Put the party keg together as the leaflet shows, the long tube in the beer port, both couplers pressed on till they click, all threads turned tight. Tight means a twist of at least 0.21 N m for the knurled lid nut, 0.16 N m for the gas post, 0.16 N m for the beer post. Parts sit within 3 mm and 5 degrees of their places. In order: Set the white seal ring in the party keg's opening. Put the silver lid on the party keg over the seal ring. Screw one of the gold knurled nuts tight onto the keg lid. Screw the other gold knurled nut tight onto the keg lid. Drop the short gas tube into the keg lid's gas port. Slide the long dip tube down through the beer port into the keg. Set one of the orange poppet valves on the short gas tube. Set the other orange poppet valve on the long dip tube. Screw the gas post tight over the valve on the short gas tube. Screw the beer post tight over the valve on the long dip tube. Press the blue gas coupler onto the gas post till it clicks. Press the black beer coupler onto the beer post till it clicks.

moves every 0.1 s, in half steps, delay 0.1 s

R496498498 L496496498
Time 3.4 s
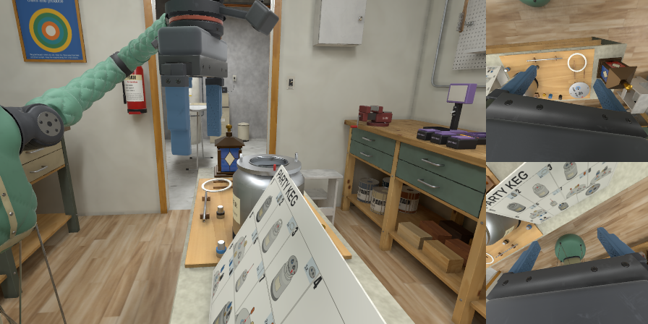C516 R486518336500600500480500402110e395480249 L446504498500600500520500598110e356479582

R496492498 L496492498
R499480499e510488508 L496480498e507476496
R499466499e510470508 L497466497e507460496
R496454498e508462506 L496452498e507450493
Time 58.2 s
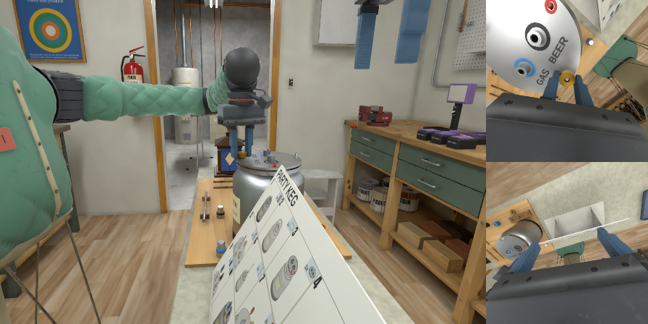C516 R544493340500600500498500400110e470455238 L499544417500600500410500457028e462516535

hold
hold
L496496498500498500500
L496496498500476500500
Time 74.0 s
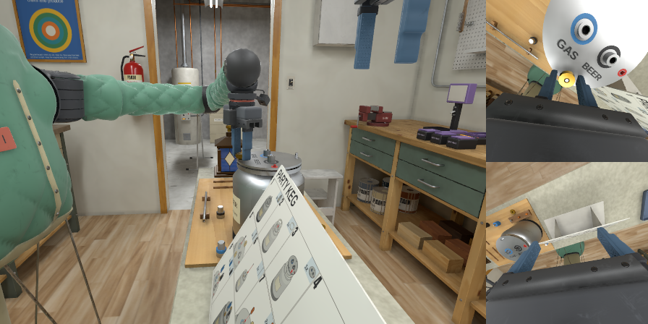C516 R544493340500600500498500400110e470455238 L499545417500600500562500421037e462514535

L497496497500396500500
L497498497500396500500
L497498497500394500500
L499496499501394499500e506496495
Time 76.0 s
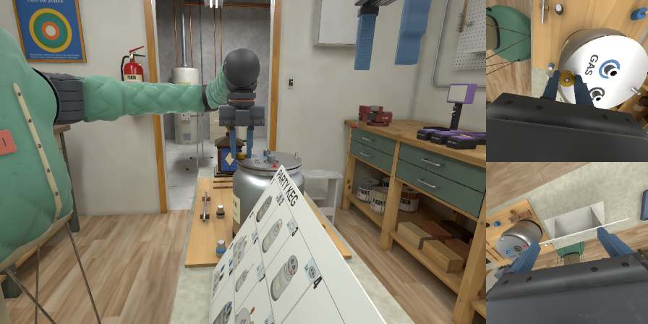C516 R544493340500600500498500400110e470456239 L499545417500600500600500499028e462512535

L499498499499604501500
L499498499500606500500
L499498499500604500500e504512496
L499498499500604500500
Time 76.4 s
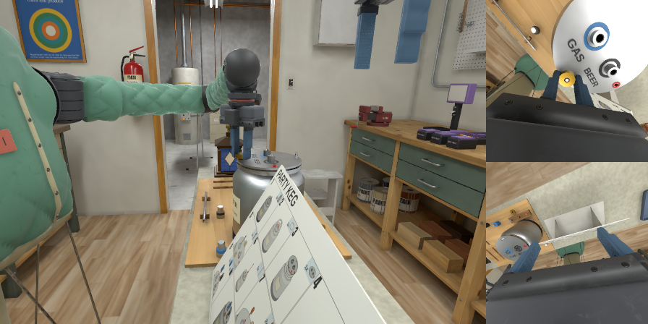C516 R544493340500600500498500400110e470456239 L499545417500600500568500427028e462514535

L499498499500606500500
L499498499500606500500e504506496
L499498499500608500500
L499498499500604500500
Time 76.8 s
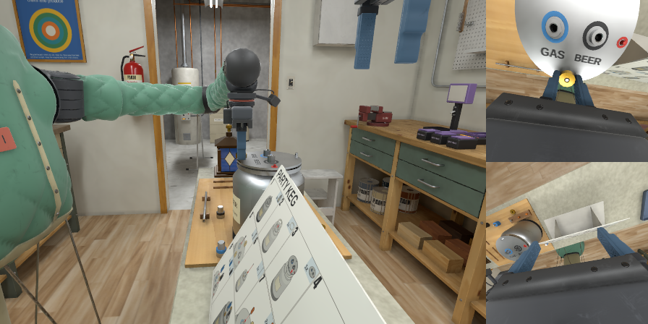C516 R544493340500600500498500400110e470455238 L499545417500600500494500400028e462514535

L499498499500592500500
L499498499500574500500
L499498499500548500500
L499498499500520500500
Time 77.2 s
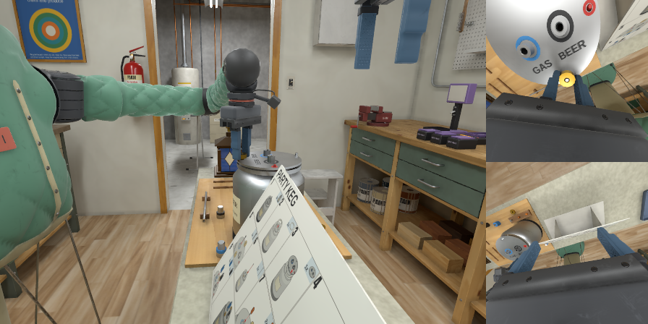C516 R544493340500600500498500400110e470455238 L499545417500600500437500423028e462516535

hold
hold
L499498499500500500510
L499498499500500500509
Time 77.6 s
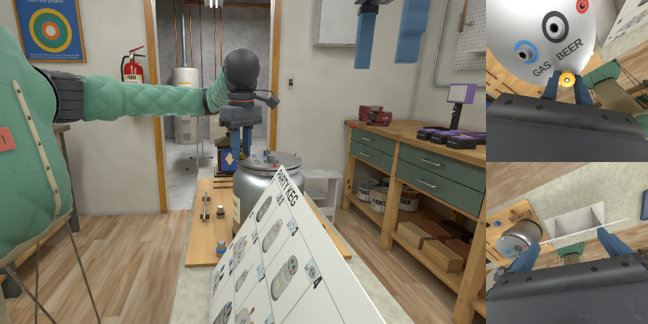C516 R544493340500600500498500400110e470455238 L499545417500600500433500426028e462516535

hold
hold
hold
hold
L496484498e504490496
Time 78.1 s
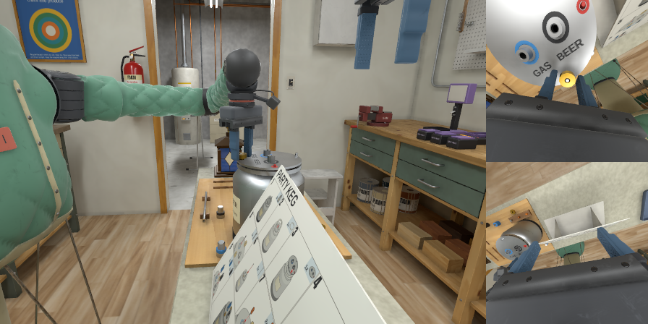C516 R544493340500600500498500400110e470455238 L499545417500600500433500426037e462516535

L499470499
L506456500
L517448501500498500500
Re509508510 L539456505501492501500e515476487
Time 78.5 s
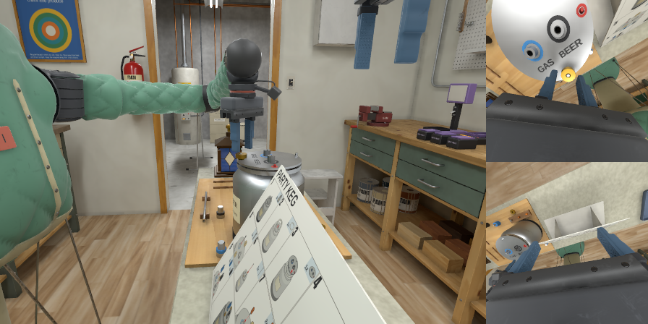C516 R544493340500600500498500400110e470455238 L500538418500600500433500426037e463513534

Re508508509 L562474512503484503500e513462488
L587486516503478503500e519472483
L607492520501474501503e525492477
L612498523501474501500e531502469
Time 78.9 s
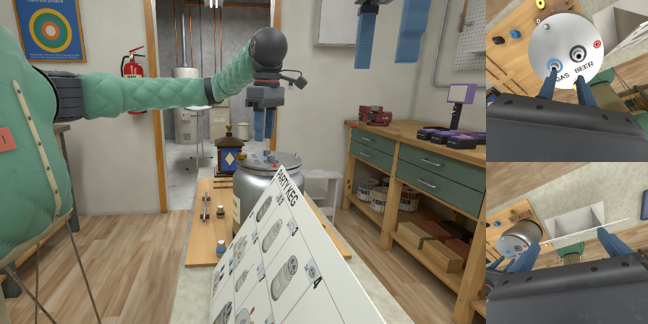C516 R544493340500600500498500400110e470455238 L517534420498600501444500417037e465506532

L611504521503474503500e536506465
L608516521503472503500e539508460
L601534519503470503500
L581560516503468503500
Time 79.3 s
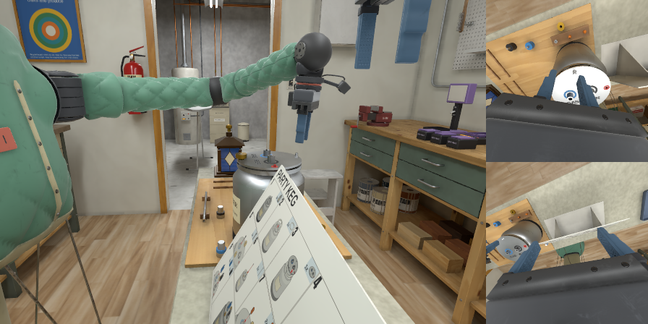C516 R544494340500600500498500400110e470455238 L542536425494600502462499407040e471505526

L563584510501468501503
L539600508501472501500
L522614504503472503500e511550485
L513618502501474501500e509554483
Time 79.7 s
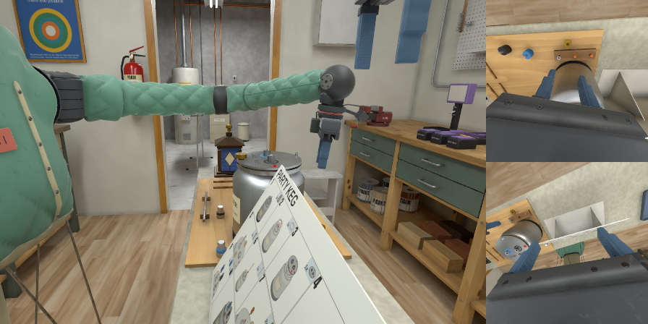C516 R544493340500600500498500400110e470455238 L554556427490600501485500401043e475513521

L508618500500474503500e508560482
L507608499500476503500e508552482
L506600500501478501500e508550482
L506578500500484500500e508544482
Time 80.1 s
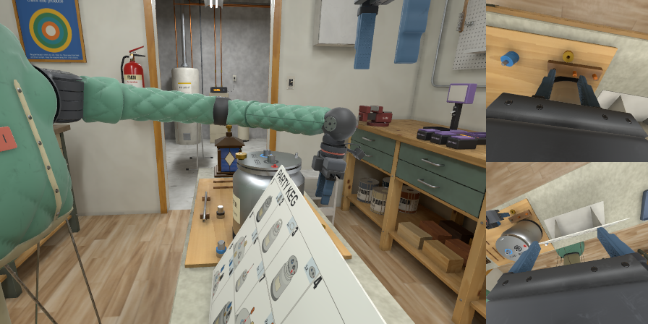C516 R544494340500600500498500400110e470455238 L557582428488599499504500400043e475524520

L501558499500492500500e508534482
L499538499500496500500e508524485
L499520499
L499508499
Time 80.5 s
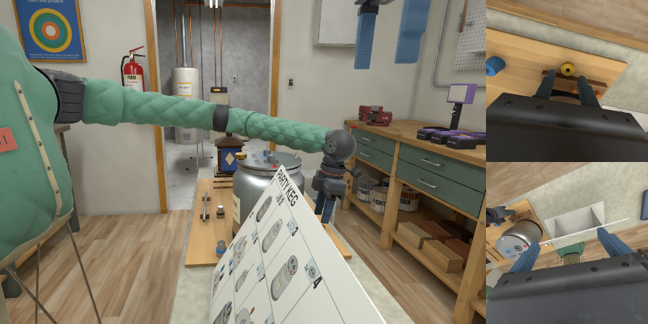C516 R544493340500600500498500400110e470455238 L558594428487599499510500401043e475530519

hold
hold
hold
L500502497
L501512499
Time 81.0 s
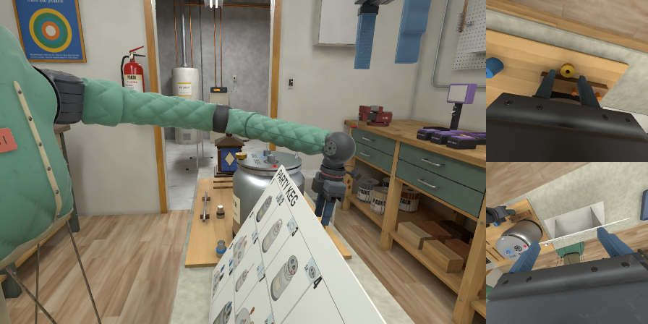C516 R544493340500600500498500400110e470455238 L558595428487599499510500401043e475531519

L499522499
L496526498
L496520498
L496510498
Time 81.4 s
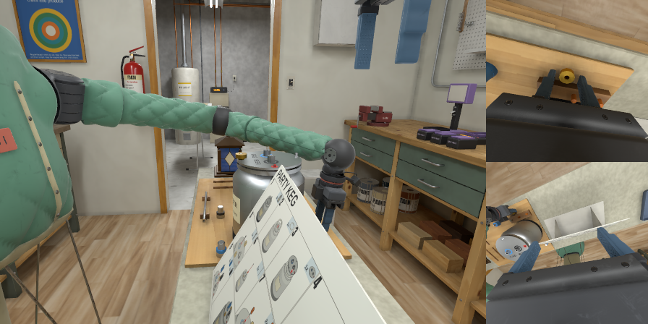C516 R544493340500600500498500400110e470455238 L558600428487599499510500401043e475533518

L496502498
hold
L499498499
hold
hold
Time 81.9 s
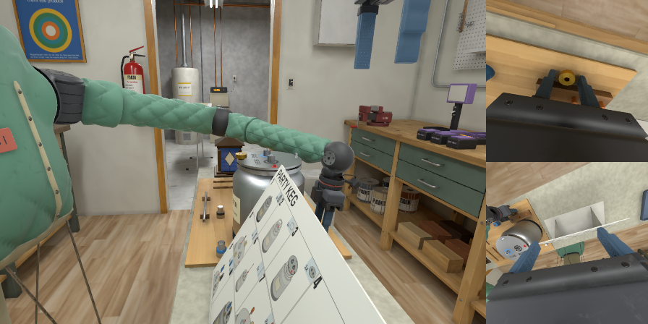C516 R544493340500600500498500400110e470455238 L558602428487599499510500401043e475534518

hold
L499496499500500500460
L499496499500500500460
L497496500500500500460
L497496500500500500460
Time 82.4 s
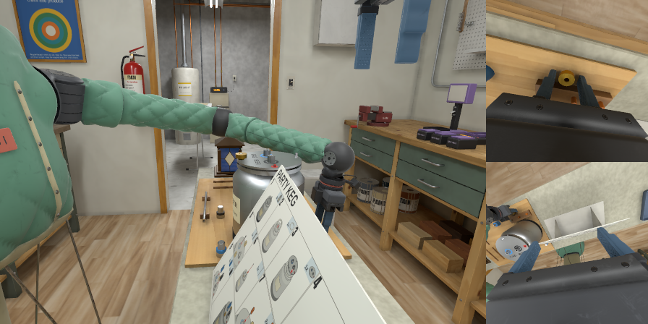C516 R544493340500600500498500400110e470455238 L558602428487599499510500401031e475534518

L499496499500500500490
L499496499500500500490
L499496499500500500490
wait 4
L497484500
L497472500
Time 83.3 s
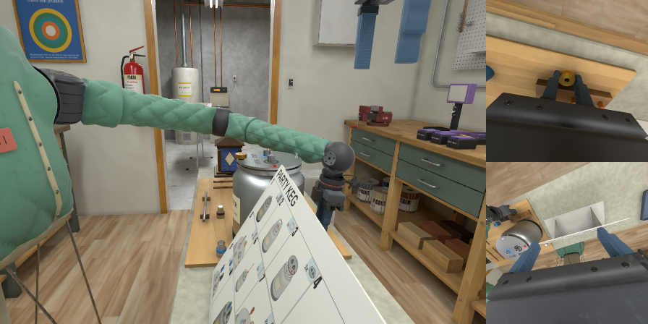C516 R544493340500600500498500400110e470455238 L558602428487599498510500401028e475534518

L497464497501488499500
L497460497501474499500
L497454497500454500500e501486501
L496450496500434500500
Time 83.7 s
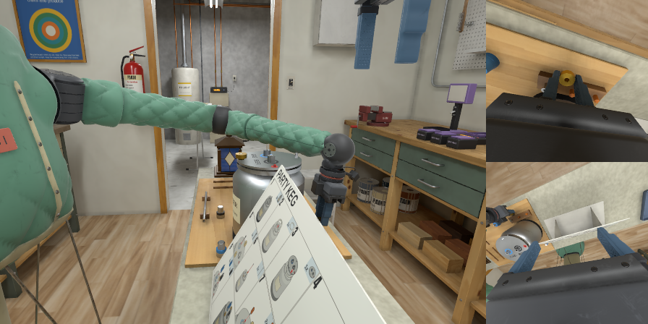C516 R544493340500600500498500400110e470455238 L558595427488599498520500402028e475532519

L496444496500422500500
L496440496500416500500
L496436496500412500500e498488504
L496438496500412500500e500486503
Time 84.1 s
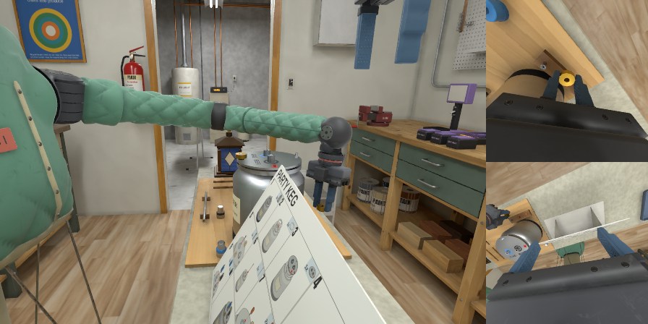C516 R544493340500600500498500400110e470455238 L557584427491599491570500428028e473529522

L497438497500412500500e500486503
L497438497500412500500e501486501
L499438496500414500500e503484500
L497438497500414500500e504482499
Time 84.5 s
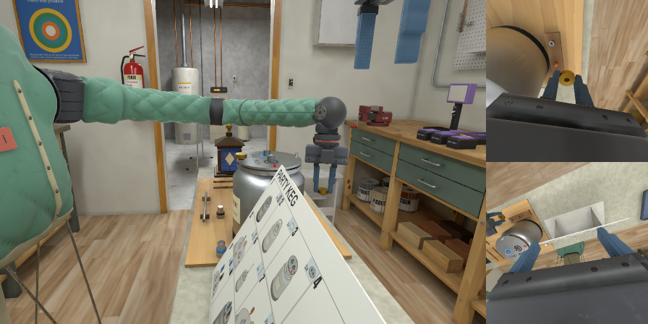C516 R544493340500600500498500400110e470455238 L557570426499599487599500488028e470524526

L496438498500412500500e504478499
L497436500500412500500
L497438497500412500500
L497438497500412500500
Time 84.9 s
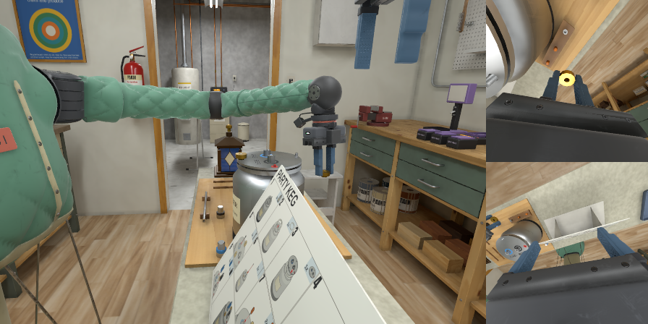C516 R544493340500600500498500400110e470455238 L557557426507599489585500552028e470518527

L496440498500414500500
L494440500501412501500e516472485
L493442498501412501500
L490444498501412499500
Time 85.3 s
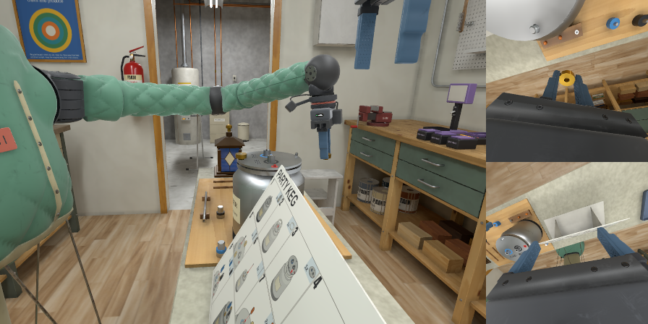C516 R544494340500600500498500400110e470455238 L556545426512599495535500594028e471513526

L490452498501414499500
L487456498500416500500
L487464498500424500500e519486480
Re511504509 L487468498500432500500e515466484
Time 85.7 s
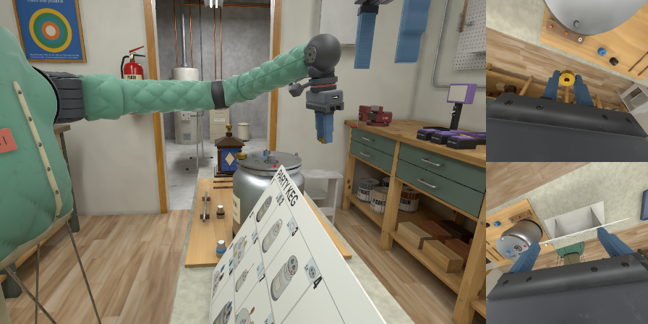C516 R544493340500600500498500400110e470455238 L554534426513599504470500595028e474508523

L485470495500444500500e511452485
L478468493501446499500e505446490
L467466490500436500500e506444486
L457470485500424500500e504436486
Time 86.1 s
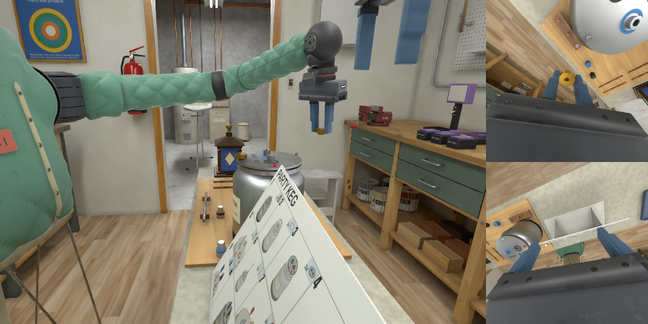C516 R544494340500600500498500400110e470455238 L551529426510599510430500571028e474498522

L450482483500420500500e502456490
L449490482500424500500e500464492
L454498485501434501500e501460489
L465498488500448500500e503476489
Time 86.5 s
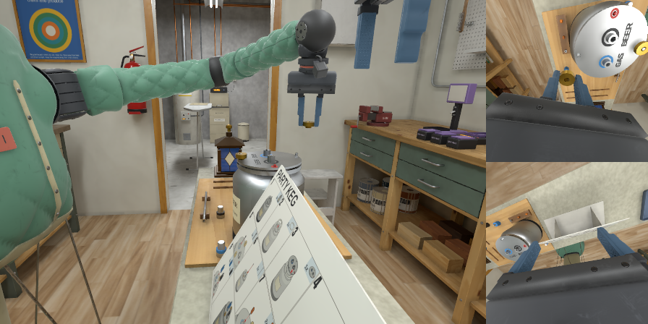C516 R544493340500600500498500400110e470455238 L541525423503599513402500520028e473486522

L475504490500464500500
L483514493499480501500
L492518497500492500500
L496516498500498500500
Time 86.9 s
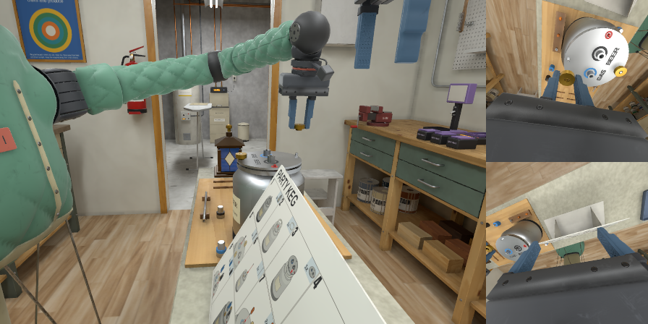C516 R544493340500600500498500400110e470455238 L536527421498599513400499491028e472483522

hold
L497498500
hold
hold
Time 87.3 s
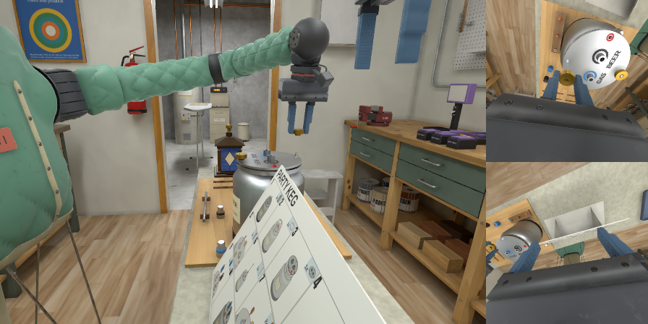C516 R544493340500600500498500400110e470455238 L535529421498599513401499490028e472484522

hold
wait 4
L496508498
L496520498
L499534499
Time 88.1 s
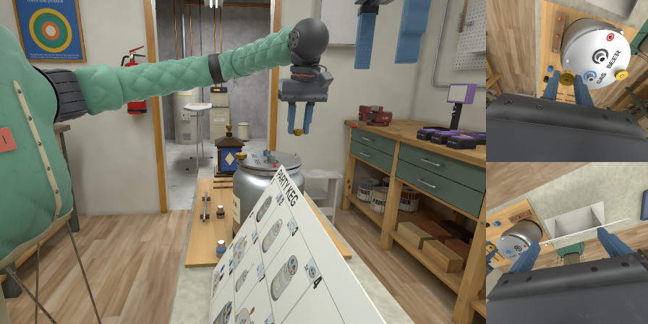C516 R544493340500600500498500400110e470455238 L535530421498599513401499490028e472485522

L500540500
L499532499
L499518499
L496510498
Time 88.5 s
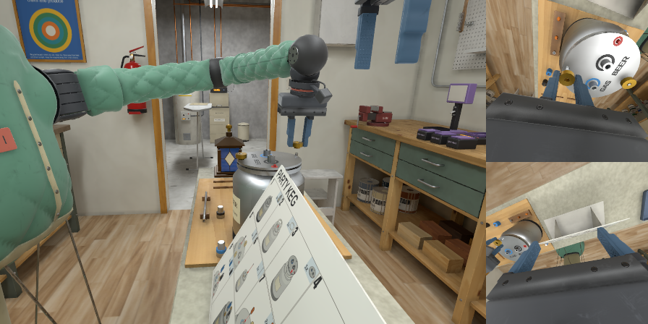C516 R544494340500600500498500400110e470455238 L535538421498599513401499490028e472489523

L496508498e507506493
L499508499e507504493
L499510499
L497514500
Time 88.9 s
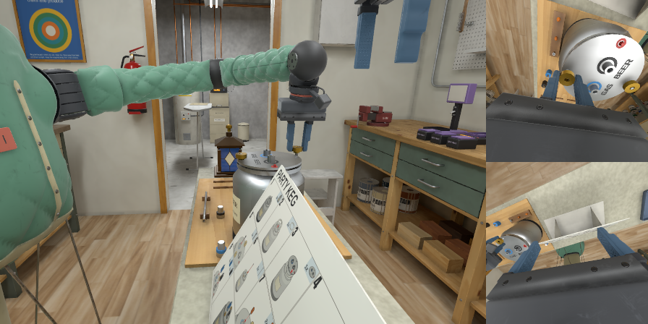C516 R544493340500600500498500400110e470455238 L535541421498599513401499490028e472489523

L497512500
hold
L497502497
hold
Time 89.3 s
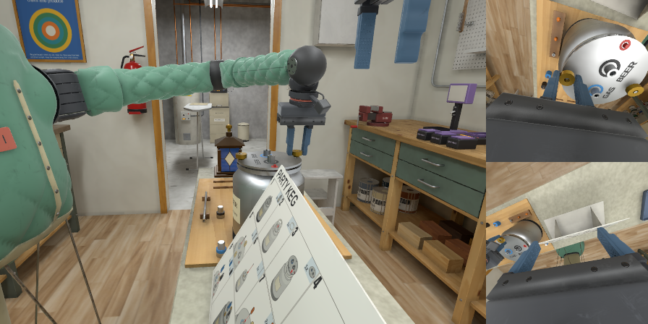C516 R544493340500600500498500400110e470455238 L535543421498599513401499490028e472490523

hold
L497502497500526500500
L499502499500556500500
L499502499500582500500e498510504
L499502499500598500500
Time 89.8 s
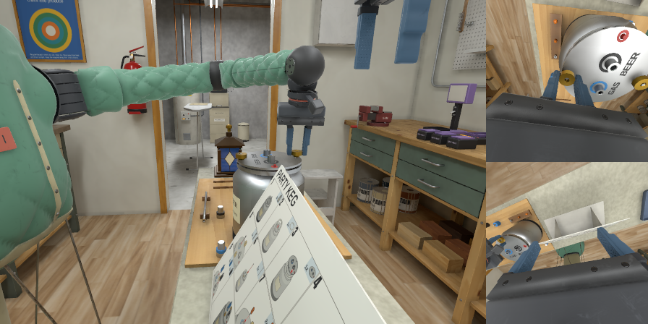C516 R544493340500600500498500400110e470455238 L535543421501599514401500511028e472491524

L497502497500608500500e492510510
L497502497499608501500
L497502497499608501500
L497502497500606500500e491516511
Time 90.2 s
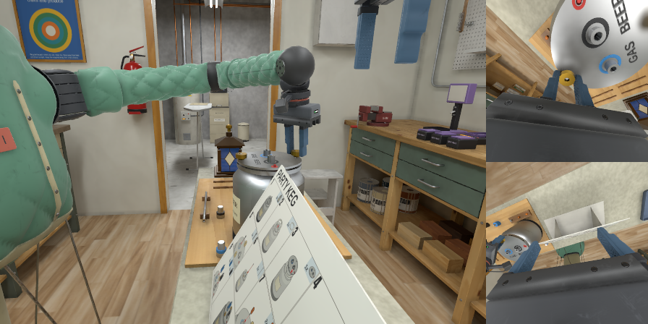C516 R544493340500600500498500400110e470455238 L535543421510599509437500578028e469492527

L497502497500606500500
L497502497499602501500
L497502497501602501500e495516507
L497502497500602500500
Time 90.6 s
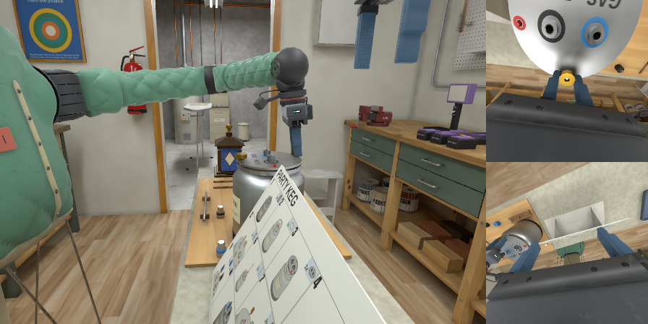C516 R544493340500600500498500400110e470455238 L535543421514599499511500599028e465495531

L497502497500602500500
L497502497501602501500e503516500
L497502497500602500500
L497502497500600500500
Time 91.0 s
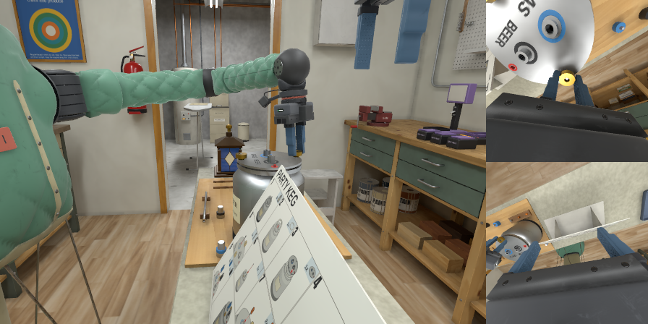C516 R544493340500600500498500400110e470455238 L535544421509599490578500563028e463497533

L497502497501604501500e516516488
L497502497500604500500
L497502497500604500500e524514479
L496502498500608500500
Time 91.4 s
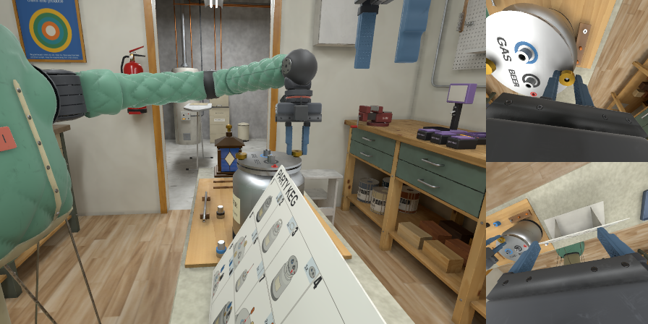C516 R544493340500600500498500400110e470455238 L535544421500599486600499492028e464500533

L496502498500606500500e525514477
L496502498500608500500
L496502498500610500500e528506472
L497502500500610500500
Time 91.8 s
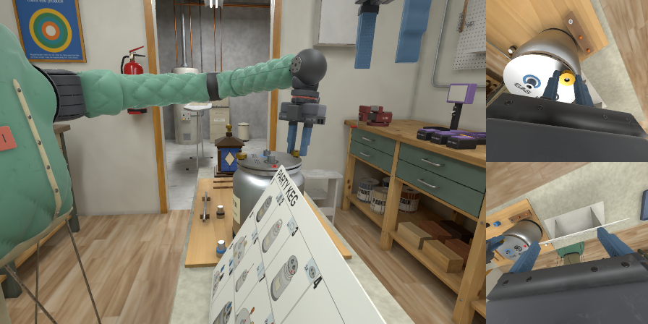C516 R544493340500600500498500400110e470454238 L535544421490599491562499422028e468501529

L497502500500610500500
L499502499500608500500e525510474
Re512510508 L499502499500610500500
L499502499500608500500e518506481
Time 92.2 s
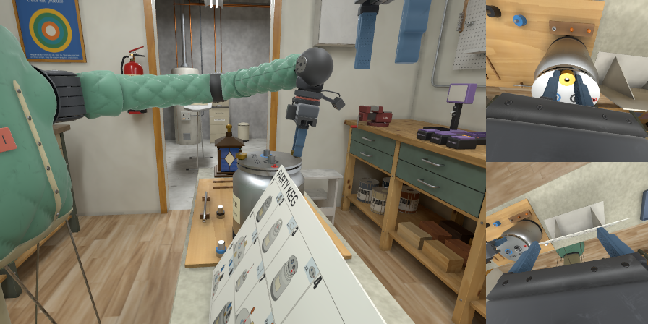C516 R544493340500600500498500400110e470454238 L535544421487599502483500401028e472502525

L499502499501590501500
L499502499500566500500
L499502499500536500500
hold
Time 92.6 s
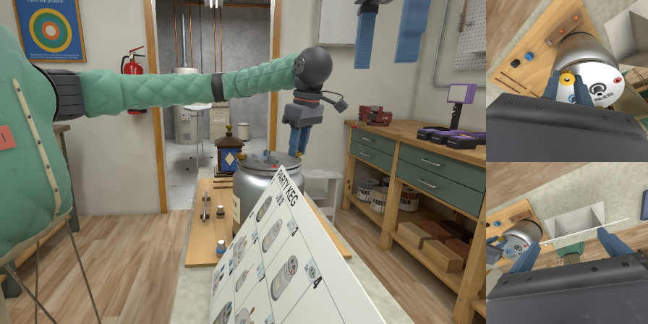C516 R544493340500600500498500400110e470455238 L535544421491599510426500433028e474502523

hold
L499502499500502500510
L499502499500502500509
hold
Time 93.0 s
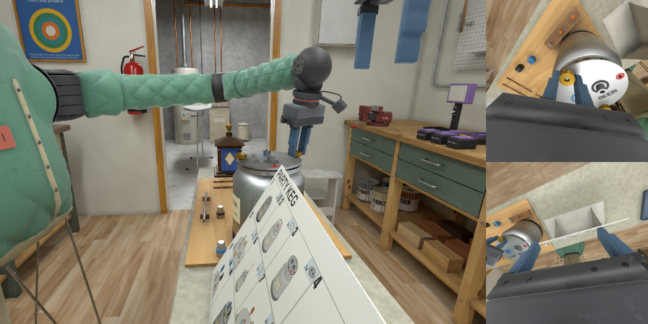C516 R544493340500600500498500400110e470455238 L535544421491599510422500437030e474502523

hold
hold
L496494498499482499500e501500499
L494496497496456496500
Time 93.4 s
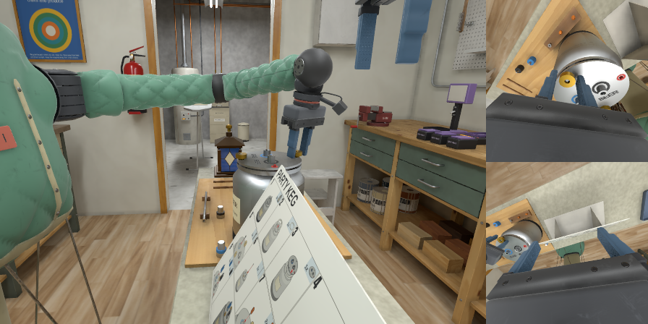C516 R544493340500600500498500400110e470455238 L535544421491599510422500438037e474502523

L497496497496430493500
L499496499495406491500e494504505
L497496497498396491500
L497496497500392492500
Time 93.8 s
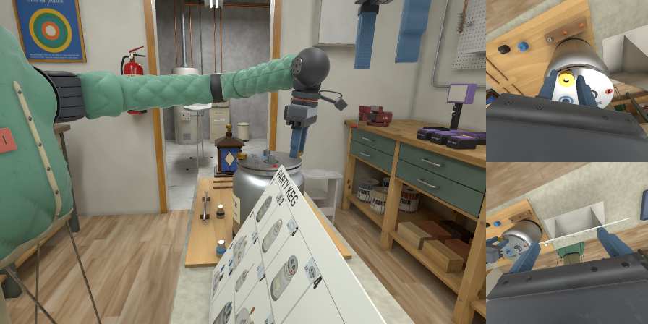C516 R544493340500600500498500400110e470456238 L535544421492600503462500408037e472502525

L499496499500394492500e499500501
L499496501503396492500
L499496499503396492500e501494499
L499498499502394496500
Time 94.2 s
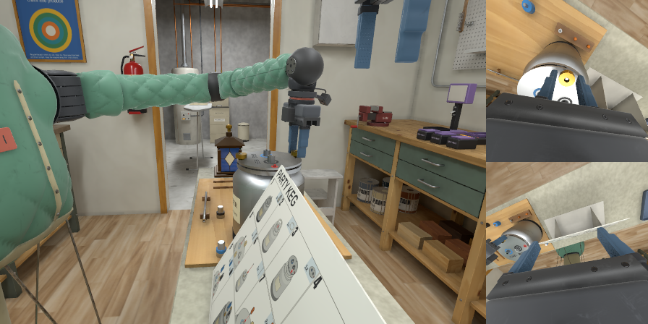C516 R544493340500600500498500400110e470455238 L535544421498600500541500409037e469501528

L499496499501390499500
L499498499500394500500e509498489
L499496499500392500500
L497496500501390499500
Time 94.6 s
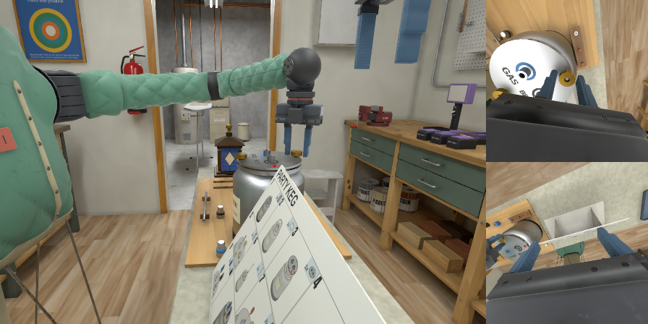C516 R544493340500600500498500400110e470456238 L535544421500600500595500468037e469500528

L496496498501392499500e507496493
L497498497500390500500
L499496499500388500500e507496493
L499498499500392500500
